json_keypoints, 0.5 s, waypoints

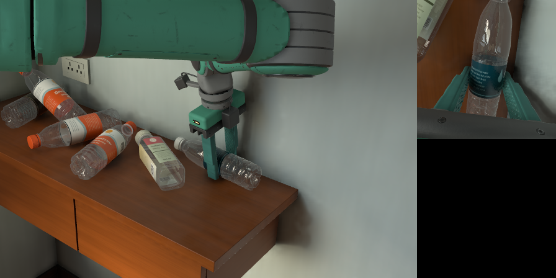R 494 480 25, 15 12 -98, 75 63 20, 54. Camera 276 -544 614, 16 88 -45, 99 -15 5
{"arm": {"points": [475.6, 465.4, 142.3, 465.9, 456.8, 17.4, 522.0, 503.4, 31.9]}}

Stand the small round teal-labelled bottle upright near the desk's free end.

{"arm": {"points": [475.5, 465.4, 142.1, 465.2, 456.4, 17.0, 522.4, 503.9, 31.8]}}
